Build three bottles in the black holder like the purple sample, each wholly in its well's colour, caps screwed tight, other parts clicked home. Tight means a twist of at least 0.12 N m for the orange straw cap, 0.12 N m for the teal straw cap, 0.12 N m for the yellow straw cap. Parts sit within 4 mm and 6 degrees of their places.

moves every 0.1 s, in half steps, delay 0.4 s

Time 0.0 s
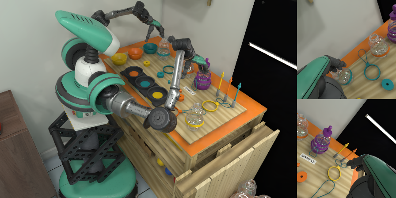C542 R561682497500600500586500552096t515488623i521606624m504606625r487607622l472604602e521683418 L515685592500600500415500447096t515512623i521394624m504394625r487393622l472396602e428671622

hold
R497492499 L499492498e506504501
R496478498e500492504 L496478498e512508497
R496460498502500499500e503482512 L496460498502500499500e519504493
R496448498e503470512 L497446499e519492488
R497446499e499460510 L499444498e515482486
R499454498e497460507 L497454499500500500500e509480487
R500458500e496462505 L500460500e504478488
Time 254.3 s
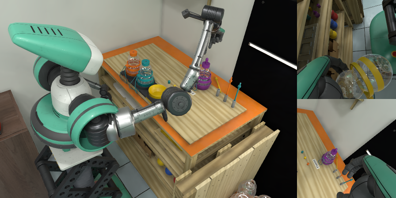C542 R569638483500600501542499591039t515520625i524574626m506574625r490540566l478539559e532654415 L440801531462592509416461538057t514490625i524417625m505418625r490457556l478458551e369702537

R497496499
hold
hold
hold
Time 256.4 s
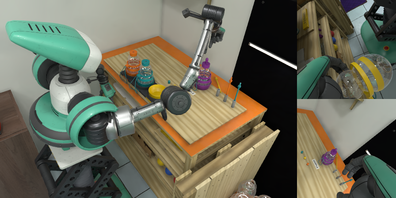C542 R569638483501600501542499591039t515520625i524574626m506574625r490540566l478539559e531653415 L436768542474594520431467565057t514490625i524417625m505418625r490457556l478458551e362674543

L508406550508518483500
L515410554511514479500
L519414557512510478500
L522414557513510475500
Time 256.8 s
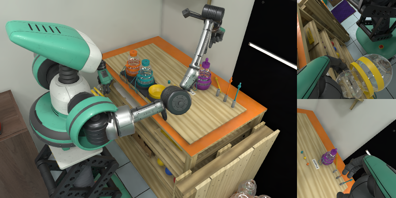C542 R569638483501600501542499591039t515520625i524574626m506574625r490540566l478539559e531653415 L434748549483595525445470578057t514490625i524417625m505418625r490457556l478458551e360657542

L522414557513510475500t505460490
L522416557513510475500
L522416557513508475500
L525416558515508474500
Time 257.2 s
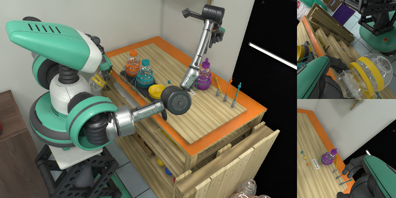C542 R569638483501600501542499591039t515520625i524574626m506574625r490540566l478539559e531653415 L438729560500595532450472582057t514490625i524417625m505418625r490457556l478458551e357647538

L523416556515510474500
L523416556515510474500
L523418559515508474500
L527432561515508474500
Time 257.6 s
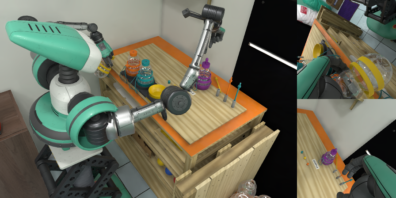C542 R569638483501600501542499591039t515520625i524574626m506574625r490540566l478539559e531653415 L443712572519590540451473583057t515490625i524417625m505418625r490457556l478458551e354645535

L532454565515508472500
L539494570514506470500
L546530573513502468500
L547556572511500469500
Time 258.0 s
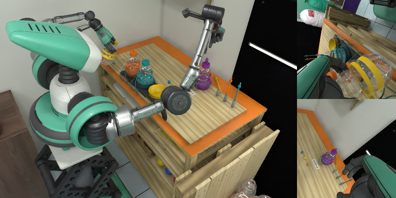C542 R569638483501600501542499591039t515520625i524574626m506574625r490540566l478539559e531653415 L448695584537580547452474583057t515490625i524417625m505418625r490457556l478458551e354649536

L548562569511500469500
L545570564511500472500t502460490
L541572557510500475500
L528570541508500483500
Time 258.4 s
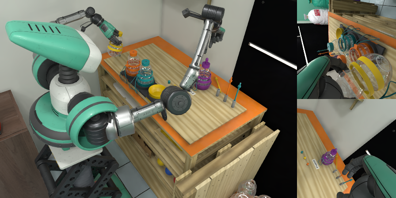C542 R569638483501600501542499591039t515520625i524574626m506574625r490540566l478539559e531653415 L457691598554566551450476583057t515490625i524417625m505418625r490457556l478458551e359658541

L515562524505500490500
L506544510
L501530502
L502514499
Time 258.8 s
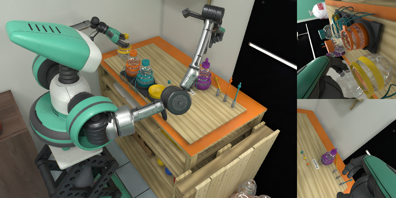C542 R569638483501600501542499591039t515520625i524574626m506574625r490540566l478539559e531653415 L466704612566551555446481582057t515490625i524417625m505418625r490457556l478458551e367671546

L500506500500498500500
L500500500
hold
hold
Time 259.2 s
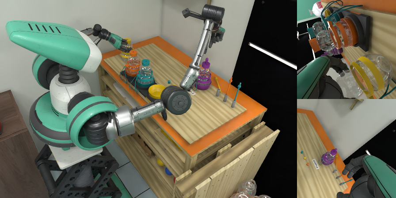C542 R569638483501600501542499591039t515520625i524574626m506574625r490540566l478539559e531653415 L469714615569546556446482582057t515490625i524417625m505418625r490457556l478458551e371677547

hold
L499498498
hold
L499496498
hold
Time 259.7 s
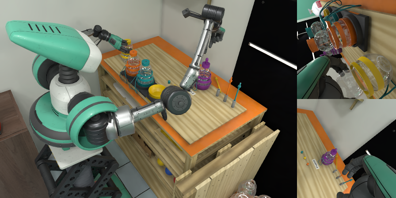C542 R569638483501600501542499591039t515520625i524574626m506574625r490540566l478539559e531653415 L469714615568546556445482582057t515490625i524417625m505418625r490457556l478458551e370677547

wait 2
L500506500502500499500
L500514500503500498500
L499518498503500498500
L499516498503500498500
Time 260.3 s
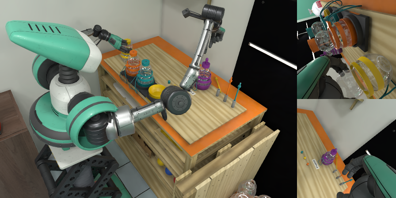C542 R569638483501600501542499591039t515520625i524574626m506574625r490540566l478539559e531653415 L469714615568546556445482582057t515490625i524417625m505418625r490457556l478458551e370677547

L500512500
L500508500
L500504500
hold
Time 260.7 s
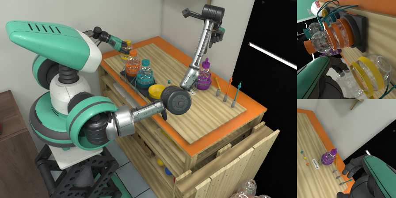C542 R569638483501600501542499591039t515520625i524574626m506574625r490540566l478539559e531653415 L469717615569545557445481581057t515490625i524417625m505418625r490457556l478458551e370678546

hold
hold
R512522500500498500500 Lt502469494i499516498m501513497
R526546496498496501500 Lt500489500i500505500m500505500
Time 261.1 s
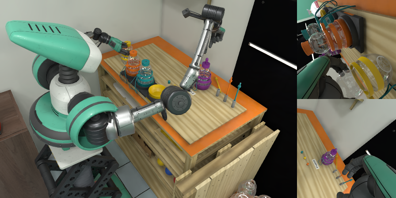C542 R569638483501600501542499591039t515520625i524574626m506574625r490540566l478539559e531653415 L469718615569544557445481581057t514490625i524417625m505418625r490457556l478458551e370678546

R543578494498492501500 Lt500501500i500499500m499500500
R552596493500490500500 Lt500501500i500499500m500499500
R557608493500488500500 Lt501500500i500498500m500498500
R557606493500488500500 Lt500501500i500498500m500498500
R555606494500490500500 Lt501504499i500495500m500495500r500501501l500501501
